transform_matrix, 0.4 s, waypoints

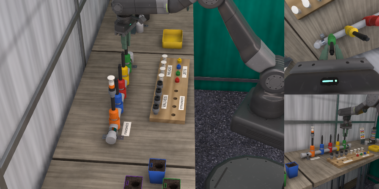R 684 144 149, 0 0 -100, -11 99 0, 22. Base. Camera -189 1369 1063, 43 -66 -62, -84 -53 -1
matrix: -0.994 -0.111 -0.002 0.684 -0.111 0.994 0.002 0.144 0.001 0.003 -1.000 0.149; gripper: 0.022
base: 0.000 0.000 0.000

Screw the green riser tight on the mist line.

matrix: -0.994 -0.112 -0.003 0.684 -0.112 0.994 0.003 0.145 0.002 0.003 -1.000 0.150; gripper: 0.008
